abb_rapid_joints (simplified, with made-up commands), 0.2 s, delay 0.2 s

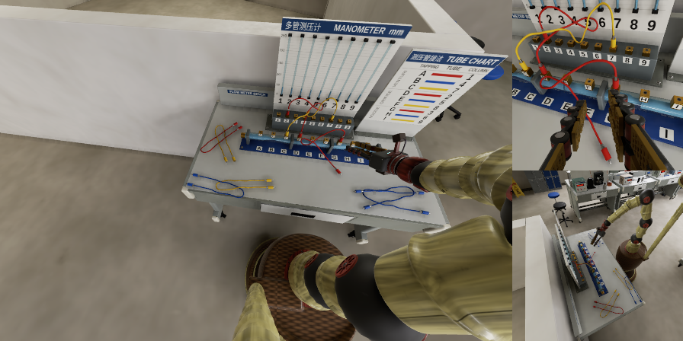R joints 43 -4 13 131 83 47 56, 503 -166 184, 76 28 -59, 30 -95 -7, 30. Torso joints 72. Base. Camera 39 196 747, 50 5 -87, 10 -100 0
MoveAbsJ [43.0,-3.9,13.4,130.9,82.6,47.0,55.9], v10, fine, tool0;
g_MoveTo 30.2;
Set_torso [72.1];
Set_base [0.0,0.0,0.0];

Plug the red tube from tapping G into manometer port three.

MoveAbsJ [31.5,4.4,3.5,122.1,34.9,43.0,98.7], v300, fine, tool0;
Set_base [0.1,0.0,0.0];
